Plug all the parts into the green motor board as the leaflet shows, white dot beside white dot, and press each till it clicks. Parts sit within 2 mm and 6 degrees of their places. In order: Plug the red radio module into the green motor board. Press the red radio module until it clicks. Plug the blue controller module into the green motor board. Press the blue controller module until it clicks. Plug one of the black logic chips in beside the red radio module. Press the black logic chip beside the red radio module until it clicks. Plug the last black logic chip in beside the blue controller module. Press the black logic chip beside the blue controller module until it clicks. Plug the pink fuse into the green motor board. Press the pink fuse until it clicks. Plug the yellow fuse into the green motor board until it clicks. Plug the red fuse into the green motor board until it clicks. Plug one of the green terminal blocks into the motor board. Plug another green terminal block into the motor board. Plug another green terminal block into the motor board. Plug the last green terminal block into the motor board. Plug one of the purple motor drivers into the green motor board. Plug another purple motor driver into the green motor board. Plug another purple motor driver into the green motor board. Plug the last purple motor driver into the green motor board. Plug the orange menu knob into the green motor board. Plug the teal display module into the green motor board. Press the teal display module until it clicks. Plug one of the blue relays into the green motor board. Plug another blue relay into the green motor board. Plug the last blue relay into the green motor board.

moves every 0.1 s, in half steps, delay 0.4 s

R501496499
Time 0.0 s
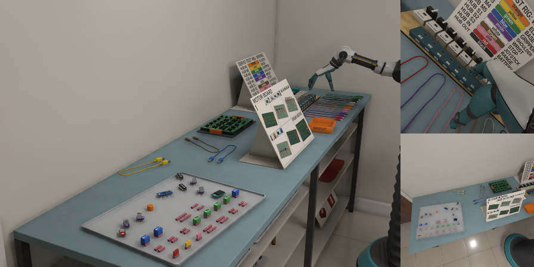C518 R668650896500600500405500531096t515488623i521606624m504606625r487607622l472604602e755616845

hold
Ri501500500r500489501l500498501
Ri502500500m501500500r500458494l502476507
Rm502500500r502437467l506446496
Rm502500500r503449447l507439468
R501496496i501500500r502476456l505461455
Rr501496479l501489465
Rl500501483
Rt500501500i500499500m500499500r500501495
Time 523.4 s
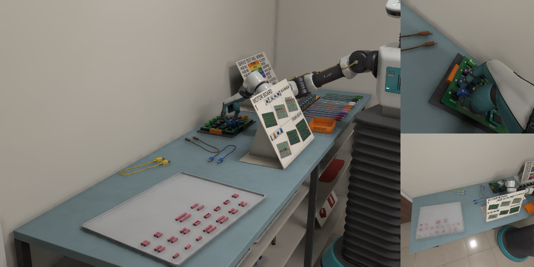C518 R536662791497600500412497548012t514533624i524559626m507560625r490543556l478542551e623632828

R500514500
hold
R503502500t502508498m499496498
R503500500
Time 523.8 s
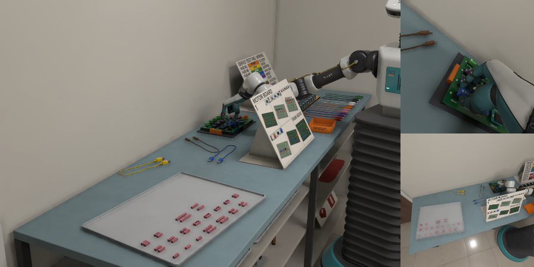C518 R535665791498600500413498549012t514533624i524559626m507560625r490543556l478542551e624635825

R503502500
R503502500
R503502500
R503500500
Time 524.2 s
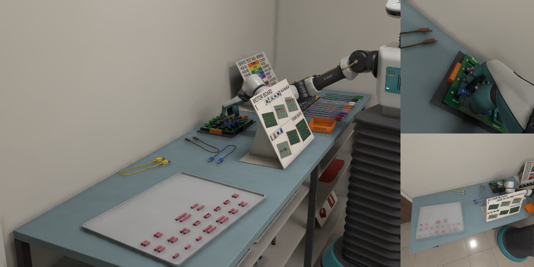C518 R535666791498600500413498549012t515533624i524559626m506560625r490543556l478542551e624637824

R503500500
hold
hold
hold
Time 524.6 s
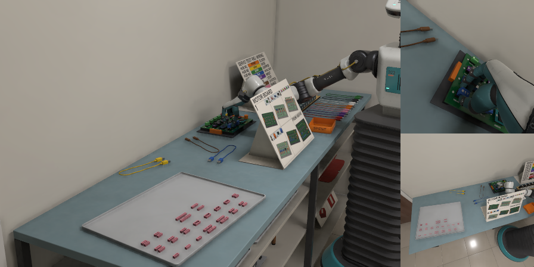C518 R535667791498600500413498549012t515533624i524559626m506560625r490543556l478542551e624637824

Rt501516495i498491497m500493498r500500501l500500501
Rt503527489i497486494m500488495
R503500500t503530486i497484493m499486493
R503504500t504531486i497482493m499485493
R503506500r500500499l500500499
R503508500
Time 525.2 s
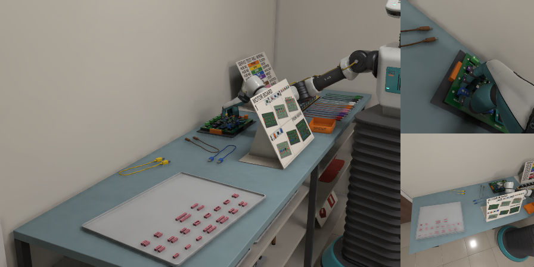C518 R535667791498600500413498549010t515534624i523559625m506559625r490543557l478542552e624637824

R503510500
R501514499
R501516499
R503518500
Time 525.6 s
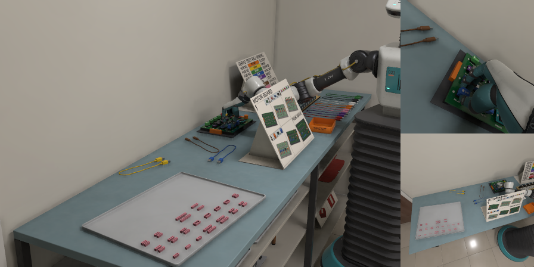C518 R535667791497600500413497549010t515534624i524559626m506559625r490543556l478542551e624638823

R503520500
R503522500
R503520500
hold
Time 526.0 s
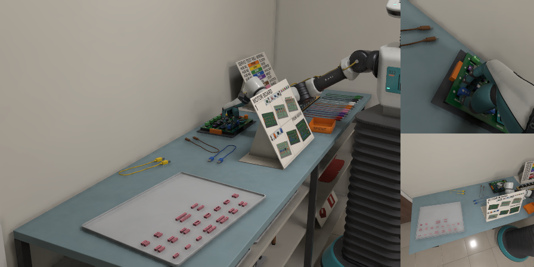C518 R535668791497600500413497549010t515534624i524558626m506559625r490542556l478542551e625638823

Rm499484492
hold
hold
R503508500t502516495i498491497m499492497
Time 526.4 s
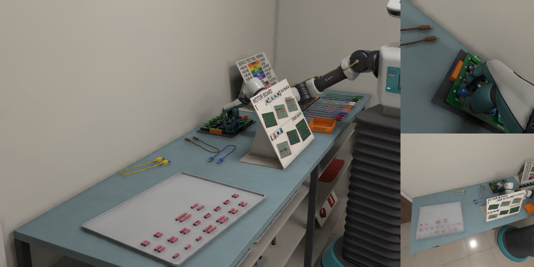C518 R535669791496600500413497549010t515534624i524558626m507559625r490542556l478542551e625639823

R503500500t500501500i500501500m500500501
Rt500498500i500502500m500502500
R504500498t500496500i500504500m500504500
R504492498t500495500i500508500m500506500r500499502l500499501
R504480498t500495500m500506500r500497503l501497503
R501470499t500498500i500504500m500503500r500498506l500499504
R500464500r500499504l501499503
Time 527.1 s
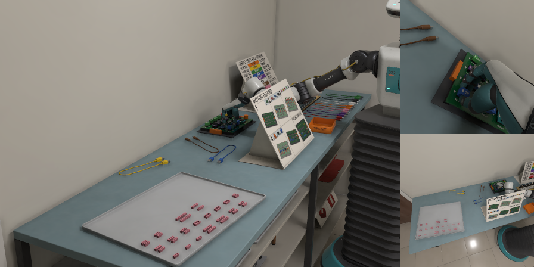C518 R535669791498600500413498549014t514531624i524560626m506561625r490542556l478542551e625638823

R495454509504496498500r500500503l500501504
R490448520508490494500t501500500i499499500r500500502l501499504
R481440536512482489500r500500502l501499504
R474434549515474487500r500500502
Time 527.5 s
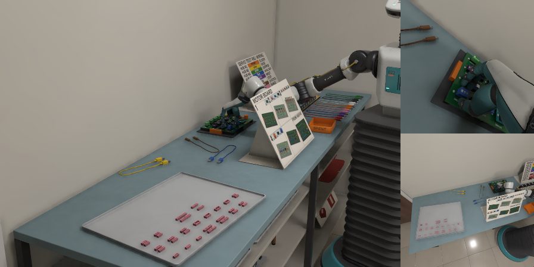C518 R535665791498600500413498549025t514527624i524567626m506567625r490540561l478540555e624637824

R472428558519470485500r500500502
R476424556519466485500r500500502
R484422550519464485500
R491422543518464486500
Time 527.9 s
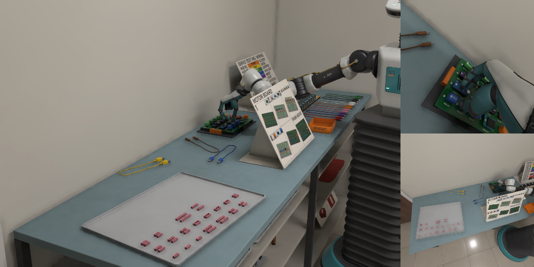C518 R532657796502600506409499542024t515527624i523566626m506566625r490540563l479539559e620628826

R499426531516466488500
R504430522515468489500
R509442511514472491500
R511456502510480492500
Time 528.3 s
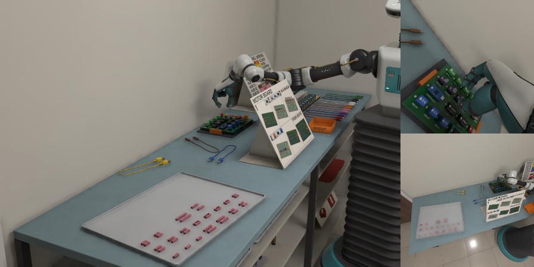C518 R528643807510598519402505521024t515527624i523566626m506566625r490540565l479539559e616619827

R510474498505488494500
hold
hold
hold
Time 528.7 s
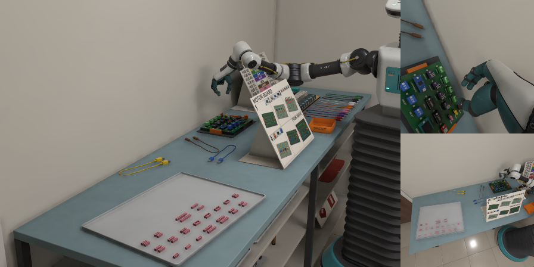C518 R528631811511594531401511502024t515527624i523566626m506566625r490540565l479539559e614616825

hold
hold
hold
R504498498
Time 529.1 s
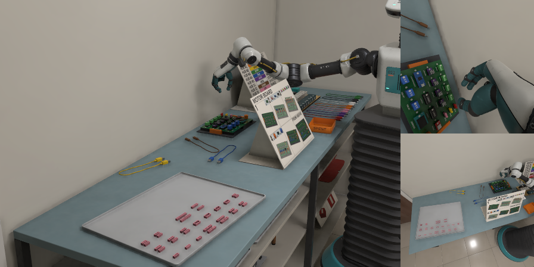C518 R529629811512594533401513499024t515527624i523566626m506566625r490540565l479539559e613616824

hold
hold
hold
hold
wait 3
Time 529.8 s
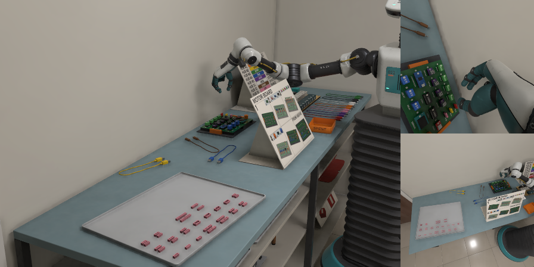C518 R529630811512594532401513499024t515527624i523566626m506566625r490540565l479539559e613616824

hold
hold
hold
hold
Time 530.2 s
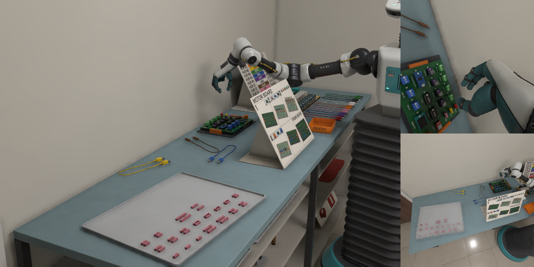C518 R529630811512594532401513499024t515527624i523566626m506566625r490540565l479539559e613616824

hold
hold
hold
hold
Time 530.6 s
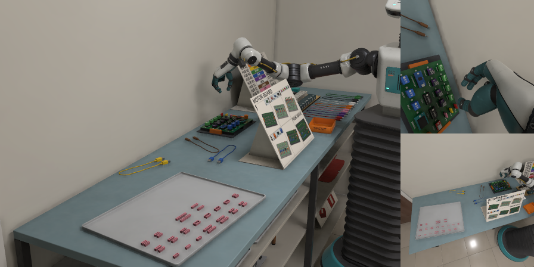C518 R529630811512594532401513499024t515527624i523566626m506566625r490540565l479539559e613616824

done
